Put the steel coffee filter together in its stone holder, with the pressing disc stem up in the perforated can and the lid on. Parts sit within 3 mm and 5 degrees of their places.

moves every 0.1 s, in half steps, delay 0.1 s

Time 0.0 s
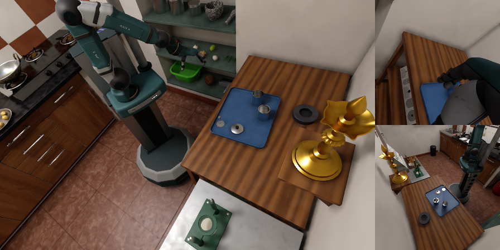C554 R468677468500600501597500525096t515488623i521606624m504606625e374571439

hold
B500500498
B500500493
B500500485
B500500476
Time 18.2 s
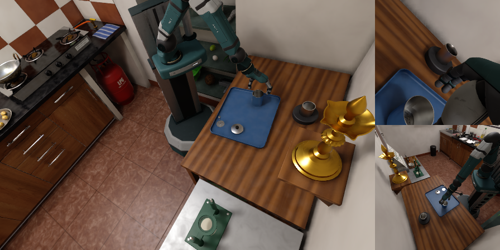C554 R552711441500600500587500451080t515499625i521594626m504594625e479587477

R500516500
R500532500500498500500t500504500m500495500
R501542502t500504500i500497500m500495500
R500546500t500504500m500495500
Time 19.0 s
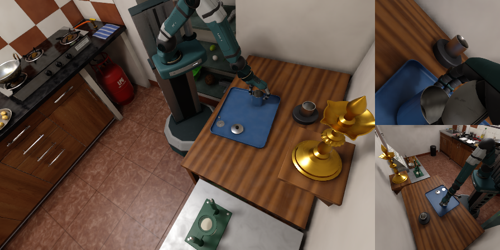C554 R552723441500600500588500452062t515508625i521587626m504582625e487594473

Rt500504500i500497500m500495500
R499500498500500500500t500504500i500497500m500495500
Rt500499500i500497500m500499500
R500500500i500497500
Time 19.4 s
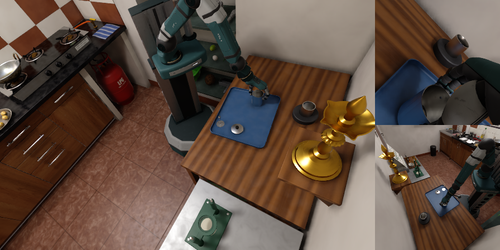C554 R552723441500600500588500452057t515510625i521584626m504579626e487594473

Ri500496500m500501500
Ri500496500
Ri500496500
Ri500495500
Rt500502500i500499500m500499500
Rt500506500i500497499m500497499
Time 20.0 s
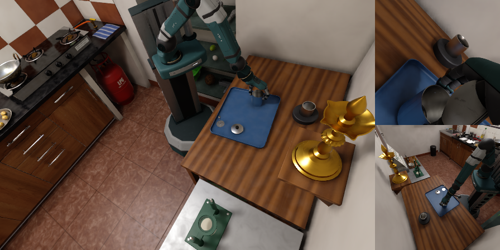C554 R552723441500600500588500452056t515508625i521579626m504580626e487594473

Rt500511499i500495499m500496499
Rt500512499i500493499
Rt501512499i499492499m500496499
Rm500495499
hold
R500496500i500492499
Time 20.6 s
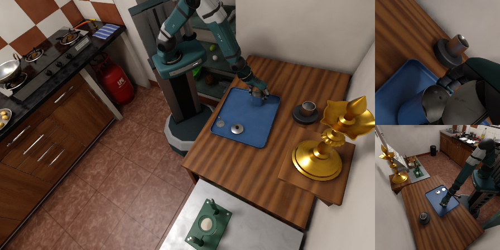C554 R552723441500600500588500452053t515511624i521579625m504578625e487594473

R500484500
R502468499
R521454488
R544446475
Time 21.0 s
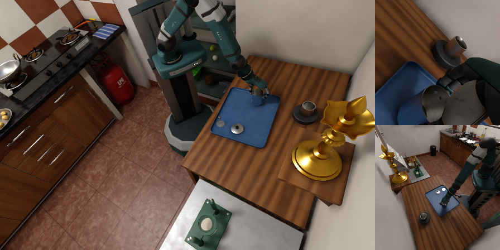C554 R553719440500600500588500452053t516510624i521579625m504578625e484591474

R564444465
R575444461
R580448457
R584452455
